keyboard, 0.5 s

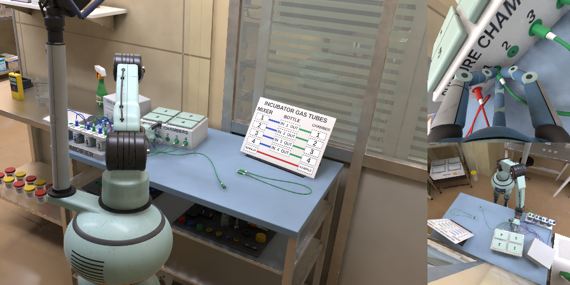R -223 860 1890, 41 50 76, -1 84 -55, 7, tips 0 -11 143, 9 7 145, -10 8 146. Base. Camera 897, 2 42 91, 100 -5 0

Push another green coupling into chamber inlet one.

> a5 r2 s12 x7 thumb 0 -4 3 index 6 5 7 middle -6 4 7
